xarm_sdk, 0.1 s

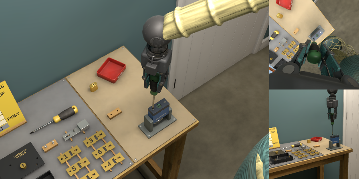R 511 238 293, 2 -1 -100, -67 -74 0, 31. Camera -180 530 1262, 57 -18 -80, -31 -95 0
arm.set_servo_cartesian([511.5, 238.4, 293.3, -179.7, -1.0, -41.9])
arm.set_gripper_position(236)

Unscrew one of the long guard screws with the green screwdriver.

arm.set_servo_cartesian([512.7, 238.0, 289.1, -180.4, -0.1, -14.4])
arm.set_gripper_position(128)
